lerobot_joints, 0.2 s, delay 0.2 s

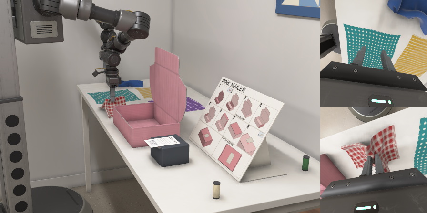R joints 76 20 -118 112 -62 -24 14, 376 -157 849, 0 1 -100, 26 97 1, 9. L joints 86 22 -115 91 -63 -4 56, 523 191 914, 1 0 -100, 97 -22 0, 44. Torso joints 856. Base. Camera -464 -1983 1412, 50 81 -29, 85 -52 1
{"right_j1.pos": 75.7, "right_j2.pos": 20.4, "right_j3.pos": -118.5, "right_j4.pos": 111.7, "right_j5.pos": -62.5, "right_j6.pos": -24.5, "right_j7.pos": 13.5, "right_grip.pos": 9, "left_j1.pos": 86.4, "left_j2.pos": 22.2, "left_j3.pos": -115.4, "left_j4.pos": 91.2, "left_j5.pos": -63.3, "left_j6.pos": -4.2, "left_j7.pos": 55.9, "left_grip.pos": 40, "t1.pos": 856.3, "forward.pos": 0.0, "left.pos": 0.0, "turn_left.pos": 0.0}

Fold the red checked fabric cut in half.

{"right_j1.pos": 83.3, "right_j2.pos": 20.7, "right_j3.pos": -116.3, "right_j4.pos": 119.8, "right_j5.pos": -67.5, "right_j6.pos": -19.1, "right_j7.pos": 21.5, "right_grip.pos": 6, "left_j1.pos": 86.3, "left_j2.pos": 22.2, "left_j3.pos": -115.4, "left_j4.pos": 91.2, "left_j5.pos": -63.2, "left_j6.pos": -4.3, "left_j7.pos": 55.9, "left_grip.pos": 41, "t1.pos": 856.7, "forward.pos": 0.0, "left.pos": 0.0, "turn_left.pos": 0.0}
